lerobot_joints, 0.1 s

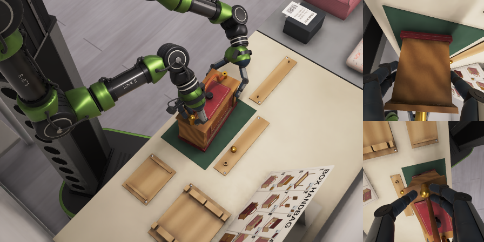R joints -44 -5 99 -39 -85 -102, 389 -17 964, 0 0 -100, -84 55 0, 24, tips 0 -21 146, 12 20 147, -12 20 147. L joints 23 14 42 69 -72 126, 453 179 872, -26 -77 -59, 95 -32 0, 95, tips 0 57 145, 12 -56 147, -12 -55 146. Torso joints 836. Base. Camera 551 -637 2039, -15 48 -86, 97 24 -4
{"right_j1.pos": -44.3, "right_j2.pos": -5.4, "right_j3.pos": 99.5, "right_j4.pos": -39.0, "right_j5.pos": -85.2, "right_j6.pos": -102.4, "right_grip.pos": 19, "right_thumb_x.pos": 0.0, "right_thumb_y.pos": -20.9, "right_thumb_z.pos": 145.5, "right_index_x.pos": 11.5, "right_index_y.pos": 20.2, "right_index_z.pos": 146.6, "right_middle_x.pos": -11.5, "right_middle_y.pos": 20.3, "right_middle_z.pos": 146.6, "left_j1.pos": 22.7, "left_j2.pos": 14.2, "left_j3.pos": 42.5, "left_j4.pos": 69.4, "left_j5.pos": -72.2, "left_j6.pos": 125.7, "left_grip.pos": 76, "left_thumb_x.pos": 0.0, "left_thumb_y.pos": 56.9, "left_thumb_z.pos": 145.2, "left_index_x.pos": 11.5, "left_index_y.pos": -55.6, "left_index_z.pos": 146.5, "left_middle_x.pos": -11.5, "left_middle_y.pos": -55.4, "left_middle_z.pos": 146.4, "t1.pos": 835.5, "forward.pos": 0.0, "left.pos": 0.0, "turn_left.pos": 0.0}

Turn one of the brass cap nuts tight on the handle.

{"right_j1.pos": -42.8, "right_j2.pos": -8.6, "right_j3.pos": 102.8, "right_j4.pos": -34.2, "right_j5.pos": -72.8, "right_j6.pos": -119.4, "right_grip.pos": 19, "right_thumb_x.pos": 0.0, "right_thumb_y.pos": -20.6, "right_thumb_z.pos": 145.9, "right_index_x.pos": 11.5, "right_index_y.pos": 20.4, "right_index_z.pos": 146.6, "right_middle_x.pos": -11.5, "right_middle_y.pos": 20.1, "right_middle_z.pos": 146.6, "left_j1.pos": 22.7, "left_j2.pos": 14.1, "left_j3.pos": 42.6, "left_j4.pos": 69.4, "left_j5.pos": -72.2, "left_j6.pos": 125.8, "left_grip.pos": 64, "left_thumb_x.pos": 0.0, "left_thumb_y.pos": 54.1, "left_thumb_z.pos": 145.6, "left_index_x.pos": 11.5, "left_index_y.pos": -53.0, "left_index_z.pos": 146.5, "left_middle_x.pos": -11.5, "left_middle_y.pos": -52.7, "left_middle_z.pos": 146.5, "t1.pos": 835.5, "forward.pos": -0.1, "left.pos": -0.2, "turn_left.pos": 0.0}
